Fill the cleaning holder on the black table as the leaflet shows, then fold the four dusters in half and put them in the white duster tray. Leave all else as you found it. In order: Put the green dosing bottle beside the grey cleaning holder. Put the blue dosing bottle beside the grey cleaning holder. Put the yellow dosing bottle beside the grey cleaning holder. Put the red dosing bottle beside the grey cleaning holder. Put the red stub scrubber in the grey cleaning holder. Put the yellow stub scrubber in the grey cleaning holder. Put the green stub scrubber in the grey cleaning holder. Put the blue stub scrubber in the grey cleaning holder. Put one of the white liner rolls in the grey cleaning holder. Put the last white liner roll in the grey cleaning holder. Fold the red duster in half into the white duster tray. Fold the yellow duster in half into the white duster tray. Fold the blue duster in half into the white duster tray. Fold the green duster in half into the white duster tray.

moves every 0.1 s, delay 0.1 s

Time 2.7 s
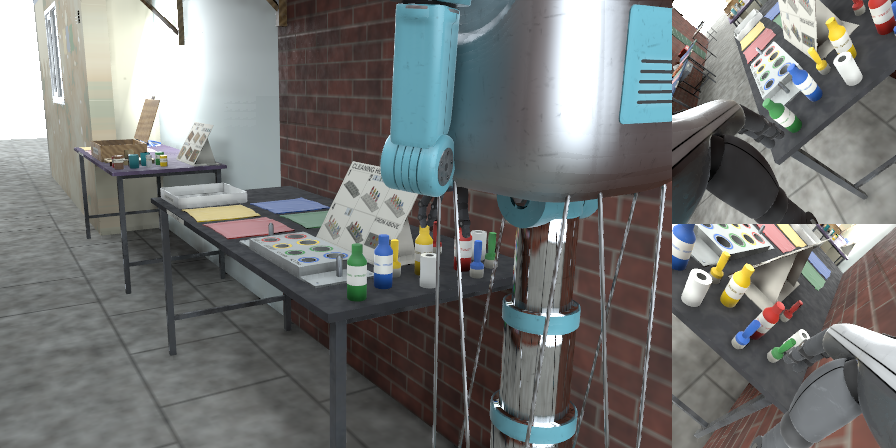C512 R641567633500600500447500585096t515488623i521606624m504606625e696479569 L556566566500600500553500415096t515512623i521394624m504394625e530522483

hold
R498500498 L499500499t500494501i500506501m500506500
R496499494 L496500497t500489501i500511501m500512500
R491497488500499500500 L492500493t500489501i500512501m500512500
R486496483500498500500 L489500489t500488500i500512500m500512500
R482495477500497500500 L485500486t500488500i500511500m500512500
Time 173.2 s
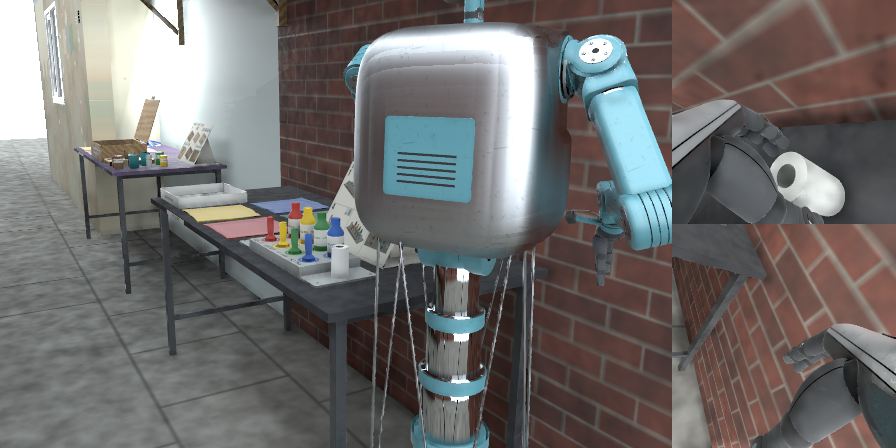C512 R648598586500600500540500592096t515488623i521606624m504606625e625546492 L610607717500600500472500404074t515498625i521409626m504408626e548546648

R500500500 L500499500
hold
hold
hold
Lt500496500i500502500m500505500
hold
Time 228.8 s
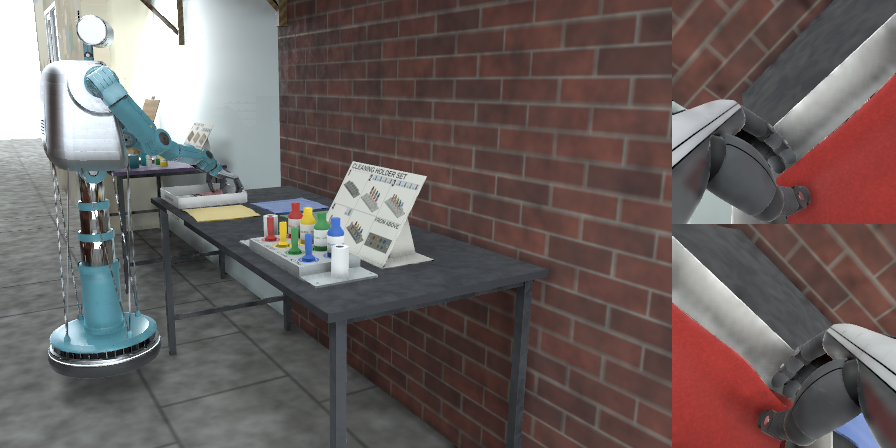C512 R379618954512599507586486550027t515526624i521567625m504567625e318551878 L354619997512599507414514450026t515474624i521433625m504432625e258553977

R499491500 L499490499
R499487500 L498487499
R498482499 L498482499e493502508
R497479498 L498479498e493501509
R495477497 L495477497
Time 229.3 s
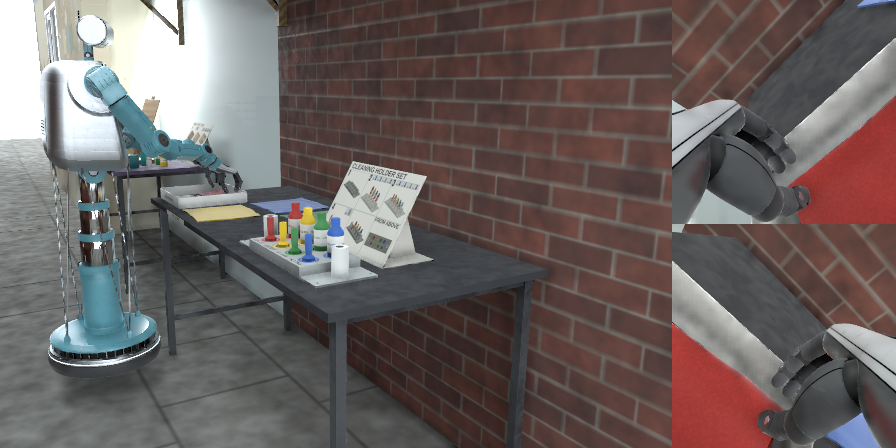C512 R378611953512599507586486550026t515526624i521567625m504567625e318553875 L353611996512599507414514450026t515474624i521433625m504432625e255554979

R492477496e504502486 L492477495499500501500
R489479493499500502500e503503486 L489478494
R487480492e501503488 L488480493499500502500
R486481492499500502500e499503489 L486482492499500503500e490500509
R485483491499500503500t500497500i500504500m500503500 L485483491498500503500t500503500i500496500m500497500e490498513
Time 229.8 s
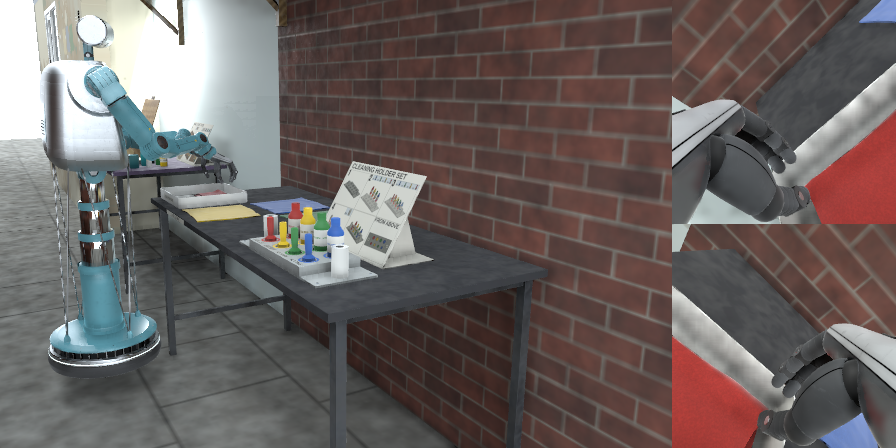C512 R373599950511599506586488550026t515526624i521567625m504567625e319554867 L348599993510599506414512450026t515474624i521433625m504432625e249555982

R484484491498500503500t500495500i500506500m500506500 L484483491t500506500i500494500m500494500e490500511
R484483491498500502500t500495500e503501490 L484483491499500502500t500505500m500495500
R484483491499500502500e503500490 L484484490499500503500
R484484490499500502500 L484484491498500503500
R482486490498500502500 L483485490
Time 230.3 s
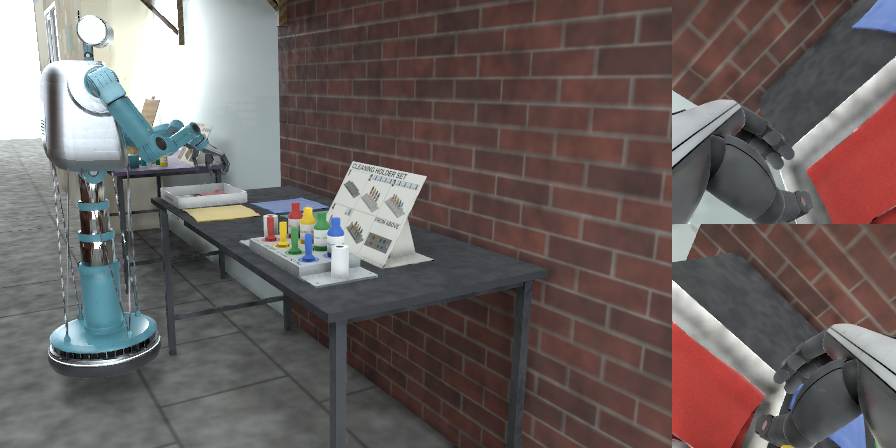C512 R364590945507600504586492550037t515521624i521573625m504573625e319556861 L339590988506600504414507450037t515479624i521427625m504427625e244556987

R481488490498500502500 L481488490499500502500
R481490489499500502500 L480490489499500502500
R480492488499500502500 L480492488499500502500
R479493488499500502500 L480493488499500502500
R479494488499500502500 L479494488499500502500
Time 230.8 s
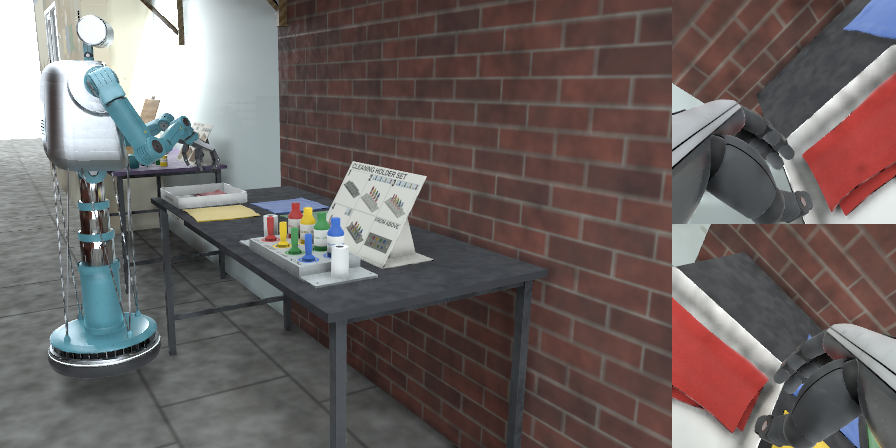C512 R353584939503600502586496550038t515521624i521573625m504573625e317558857 L328584982504600502414504450037t515479624i521427625m504427625e238558987

R480495488499500502500 L479495488499500502500
R481495489 L481496489499500502500
R484496491499500501500 L484496490
R487497493499500501500e499501496 L487496492500500501500
R490498495499500501500 L491497495
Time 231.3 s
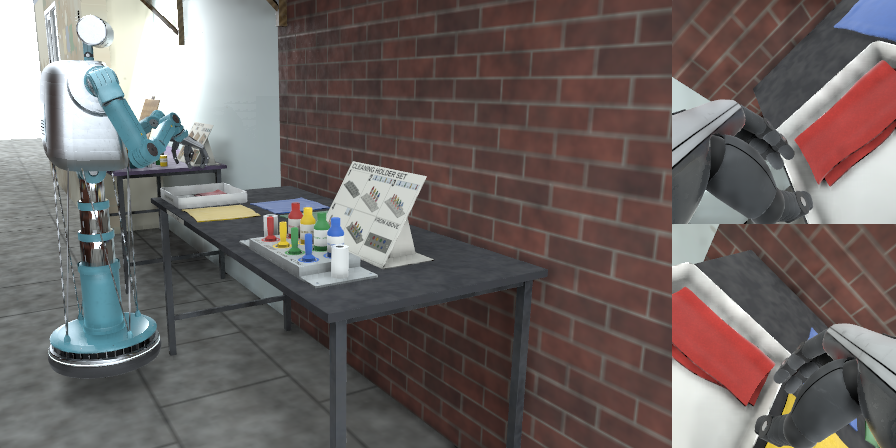C512 R343581933501600501587498550038t515521624i521573625m504573625e313560852 L318581976501600500413501450037t515479624i521427625m504427625e232560986

R494499496499500501500 L494499497499500501500e498499503
R497500498
hold
hold
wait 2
B500499500
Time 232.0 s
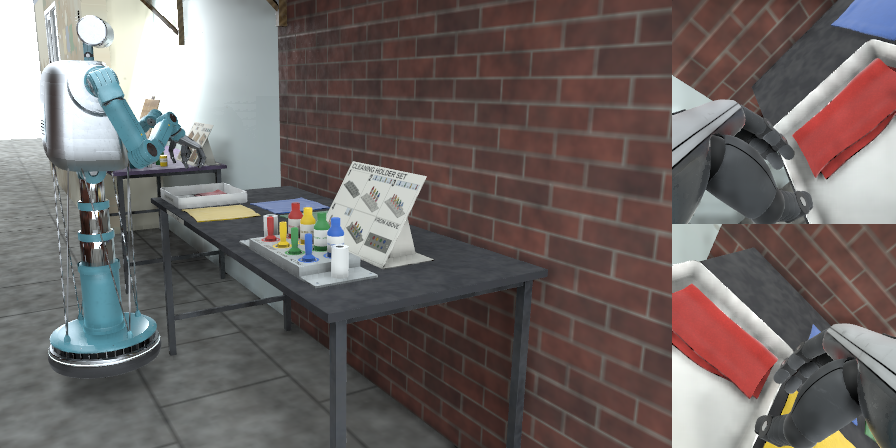C512 R341581931500600500587500550038t515521624i521573625m504573625e312560851 L316581974500600499414500450037t515479624i521427625m504427625e231560986

B500494500
L500500499 B501484499
B502473499
R502500498 B503462499
B503453498
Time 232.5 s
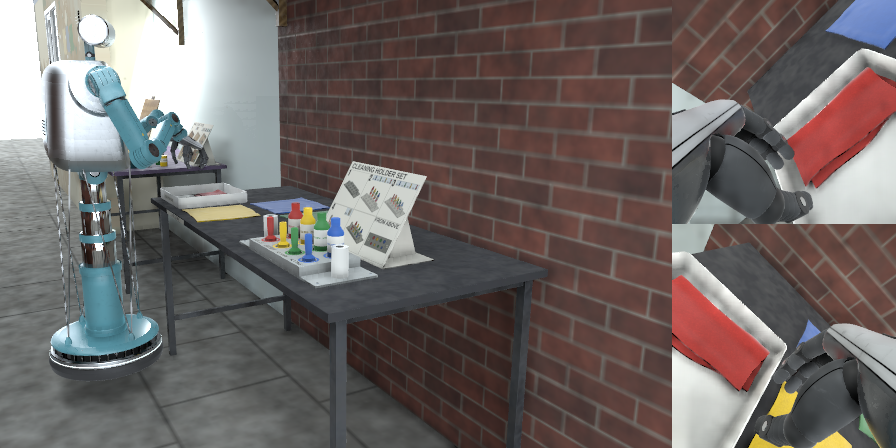C512 R345581924500600500587500550038t515521624i521573625m504573625e316560846 L321581967500600499413500450037t515479624i521427625m504427625e235560981

B503447498
B504442498
B505438498
B504436498
B504437498
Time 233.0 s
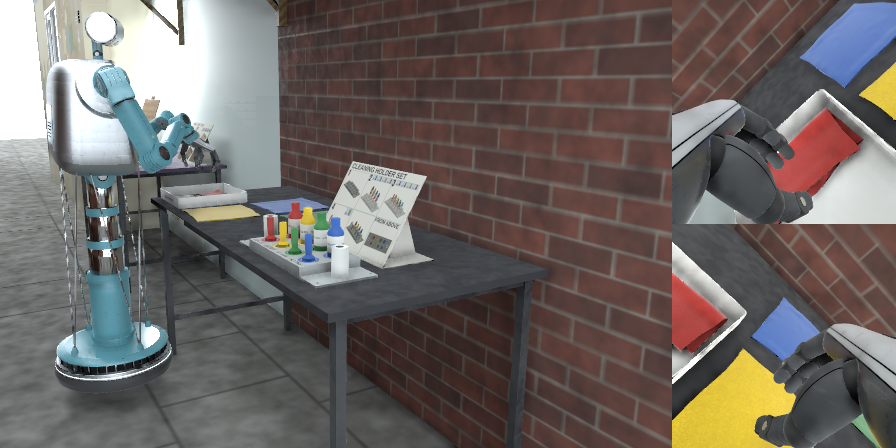C512 R364581897500600500587500549038t515521624i521573625m504573625e333560820 L340581940500600499413500451037t515479624i521427625m504427625e252560956

B504440498
B504445498
B503452498
B502460498
B502469499
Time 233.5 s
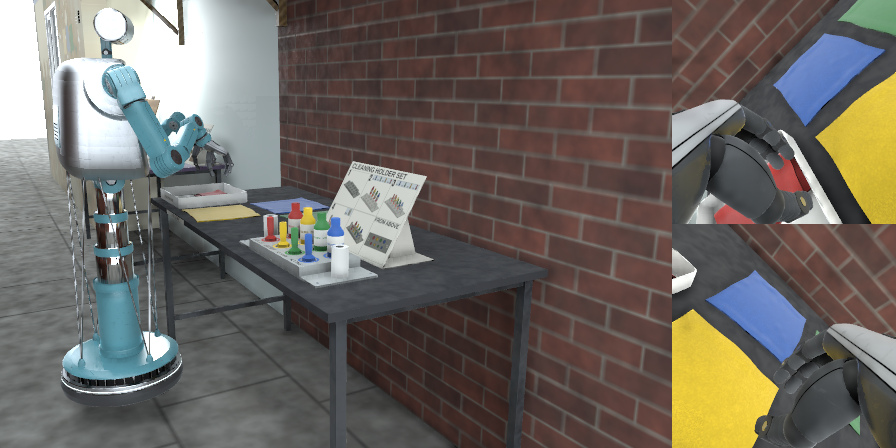C512 R382581870500600500587500549038t515521624i521573625m504573625e351560792 L358581913500600500413500451037t515479624i521427625m504427625e271560929

B502479499
L500500502500500500500 B501491500
hold
hold
hold
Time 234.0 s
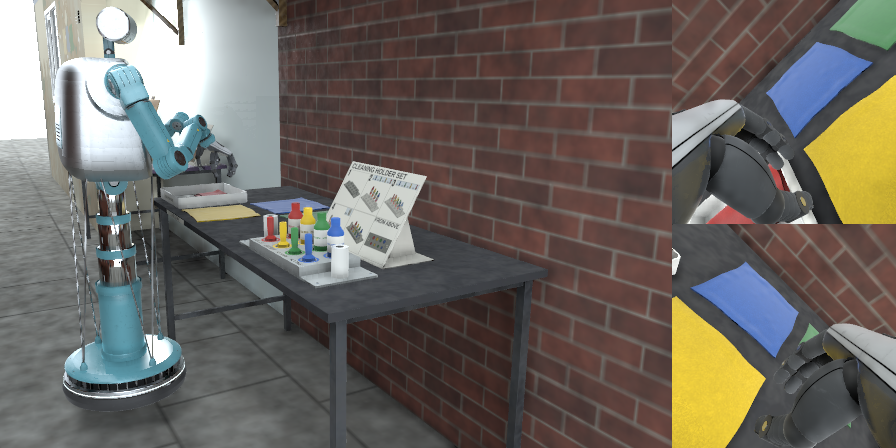C512 R386581864500600500587500549038t515521624i521573625m504573625e356560784 L362581907500600500413500451037t515479624i521427625m504427625e277560920

hold
L500500499
hold
hold
hold
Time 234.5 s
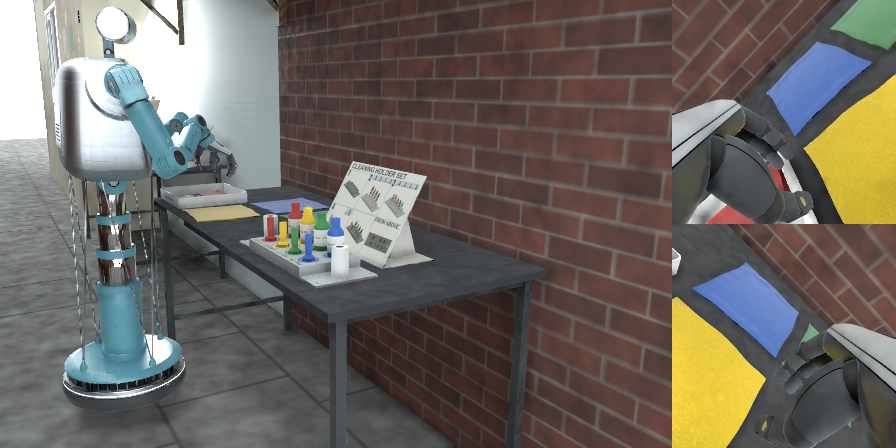C512 R385581864500600500587500548038t515521624i521573625m504573625e356560784 L361581907500600500413500451037t515479624i521427625m504427625e277560921

R501503500t500501500m500498500 L501503500t500499500m500501500
R501507500t500503500i500499500m500499500 L501507500t500497500i500501500
R501512500t501510498i500495499m500497499 L502512501t501490498i500505499m500503499
R502516500500501500500t500501500i500500501m500499500 L503516501500501500500t500498500i500501500m500501500
R503521500t500507499i500496499m500496499 L504521501t500493498i500505499m500503499
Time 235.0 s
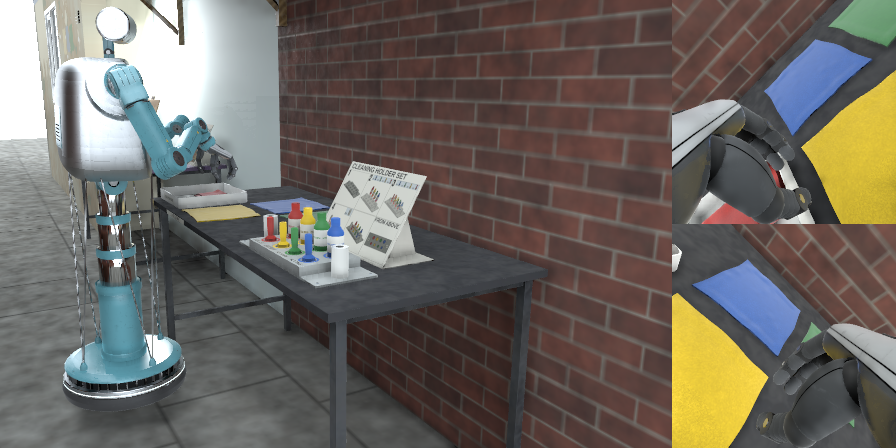C512 R386585864500600500588500548030t516526623i521570625m504571625e355560783 L362585907500600500413500452029t516474623i521430625m504429625e276560920

R503525500t499496501i500501500m500500501 L504525501t499504501i500499500m500500501
R503526500500501500500 L504526501500501500500i500499500
R503526501 L505526501i500498501
R503526501m500501500 L505526501
R503526500501501500500 L505526501500501499500
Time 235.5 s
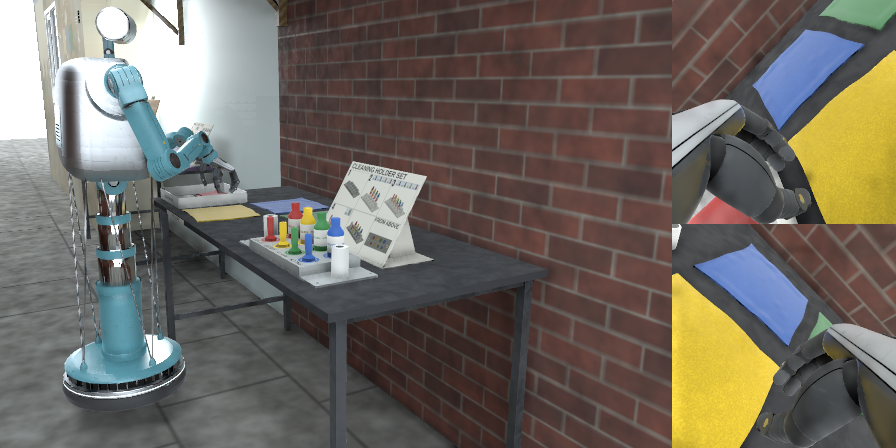C512 R388598864500600499588500547033t515523624i521571625m504571626e352562781 L365598908500600500412499453032t515476624i521429625m504429626e274561918

R503526500 L504526501
R503526500500501500500 L504526501500501500500
R503526500e499500501 L504526501
R503525500 L504525501
R502522500 L502522501
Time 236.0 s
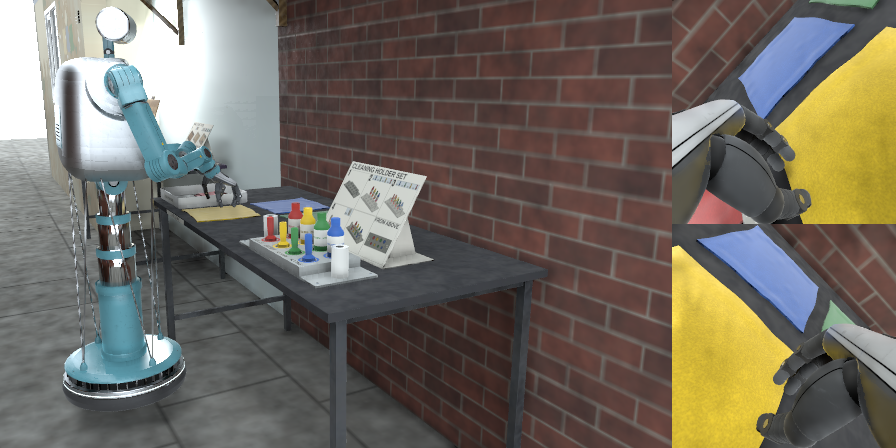C512 R390613864500600500589501546033t515523624i521571625m504571626e350563781 L367613908500600500411499454032t515477624i521429625m504429626e274562916

R500519501 L501518500
R500513501 L500513500
R500508500 L500509500e501500502
R500504499
L500501500
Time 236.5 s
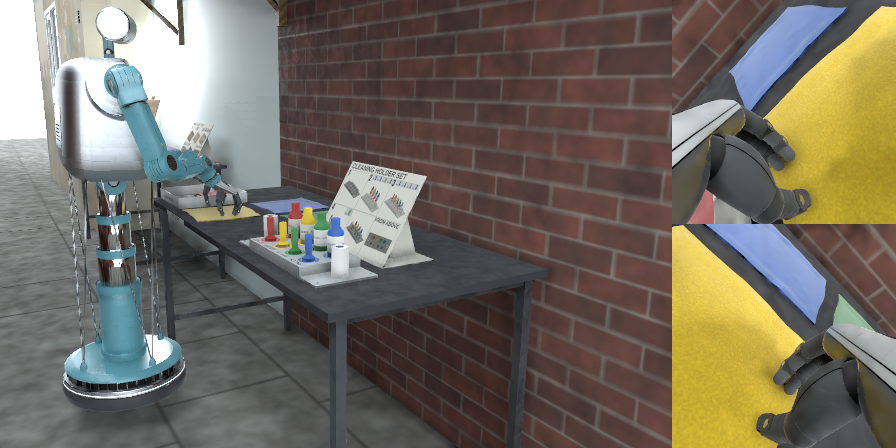C512 R390620864500600500589501546033t515523624i521571625m504571626e349563782 L367620908500600500411500454032t515477624i521429625m504429626e275563914

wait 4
R500500501
hold
hold
hold
L500501500
R500502500 L500502500
R500504500 L500503500
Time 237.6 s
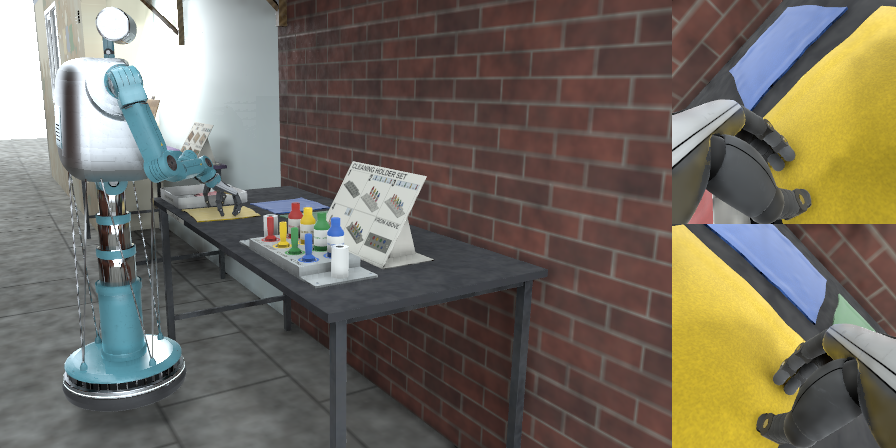C512 R390620864500600500589500546033t515523624i521571625m504571626e348563782 L367621908500600500411500454032t515477624i521429625m504429626e275563915

R500504500 L500504500
R500504500 L500504500
R500504500 L500504500
R500504500 L500504500
R499505500i500500501 L500504500t501501500
